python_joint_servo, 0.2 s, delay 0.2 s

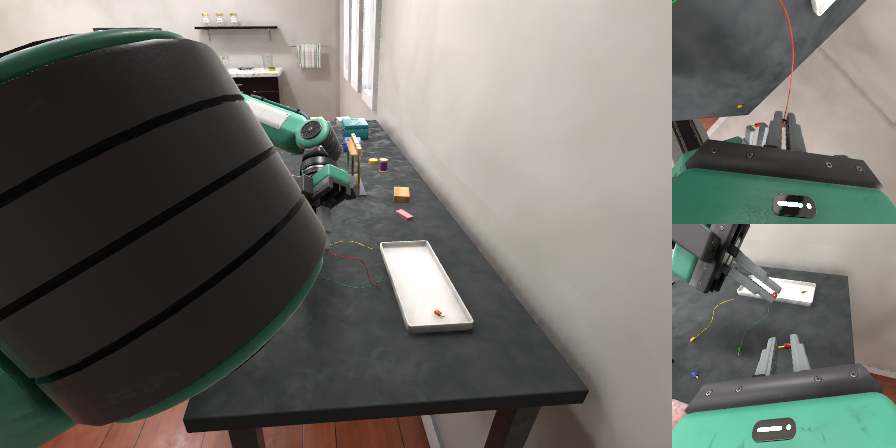R joints 118 -3 -103 128 51 -94 115, 435 114 110, 85 19 -49, 29 -95 13, 20. L joints -61 121 63 111 155 -51 57, 516 152 136, -9 -83 -56, 56 -50 66, 7. Torso joints 496. Camera 479 -327 436, 11 87 -48, 99 -13 -1
right.servo_j([2.058, -0.047, -1.794, 2.241, 0.883, -1.633, 2.014])
right.gripper.move(0.020)
left.servo_j([-1.070, 2.116, 1.097, 1.940, 2.698, -0.898, 1.001])
left.gripper.move(0.007)
torso.move(0.496)

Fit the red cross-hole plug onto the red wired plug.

right.servo_j([2.111, -0.014, -1.880, 2.305, 0.659, -1.553, 1.884])
right.gripper.move(0.018)
left.gripper.move(0.000)
